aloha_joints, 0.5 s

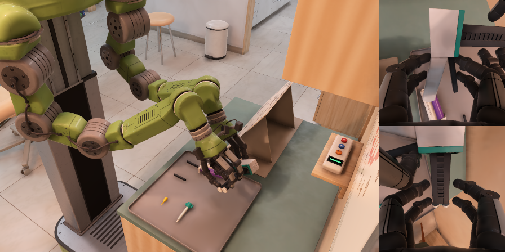R joints -29 -4 61 68 17 -111 68, 601 -3 918, 61 -4 -79, 78 -14 61, 39, tips 18 -28 146, 18 27 146, -18 27 146, -18 -27 146. L joints -8 -33 84 64 160 93 -121, 575 92 883, 57 -22 -79, -24 -97 10, 34, tips 18 25 146, 18 -25 146, -18 -33 146, -18 33 146. Torso joints 621. Base. Camera 850 -582 1597, -43 66 -61, 83 55 0
[-0.144, -0.572, 1.464, 1.112, 2.793, 1.630, -2.109, 0.27, 0.018, 0.025, 0.146, 0.018, -0.025, 0.146, -0.018, -0.033, 0.146, -0.018, 0.033, 0.146, -0.508, -0.075, 1.060, 1.183, 0.294, -1.943, 1.184, 0.31, 0.018, -0.028, 0.146, 0.018, 0.027, 0.146, -0.018, 0.027, 0.146, -0.018, -0.027, 0.146, 0.621, 0.000, 0.000, 0.000]

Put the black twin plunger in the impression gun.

[-0.145, -0.574, 1.465, 1.114, 2.792, 1.630, -2.110, 0.15, 0.018, -0.003, 0.134, 0.018, 0.016, 0.124, -0.018, 0.010, 0.128, -0.018, -0.008, 0.128, -0.517, -0.096, 1.092, 1.199, 0.310, -1.984, 1.203, 0.35, 0.018, -0.030, 0.147, 0.018, 0.030, 0.147, -0.018, 0.031, 0.146, -0.018, -0.030, 0.146, 0.621, 0.000, 0.000, 0.000]
